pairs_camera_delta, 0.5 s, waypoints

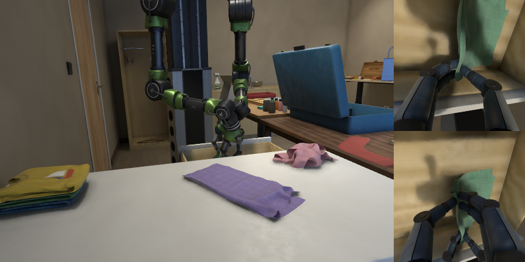R 145 128 1145, -19 95 25, -96 -13 -26, 0, tips 0 -12 144, 12 5 145, -12 4 146. L 119 100 1263, -15 98 14, -96 -11 -24, 0, tips 0 9 146, 12 -7 148, -12 -8 148. Base. Camera 1149, -4 -97 -24

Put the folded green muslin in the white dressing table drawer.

R: position x=+11 y=+8 z=+4 rotation rx=-0.2 ry=-0.3 rz=+1.4 thumb thumb_x=+0 thumb_y=+22 thumb_z=-12 index index_x=+0 index_y=-16 index_z=-8 middle middle_x=+0 middle_y=-19 middle_z=-10 | L: position x=+10 y=+9 z=+5 rotation rx=+0.0 ry=-0.3 rz=+1.1 thumb thumb_x=+0 thumb_y=-26 thumb_z=-14 index index_x=+0 index_y=+21 index_z=-11 middle middle_x=+0 middle_y=+22 middle_z=-11 | base forward=+0 left=+0 turn_left=+0.0
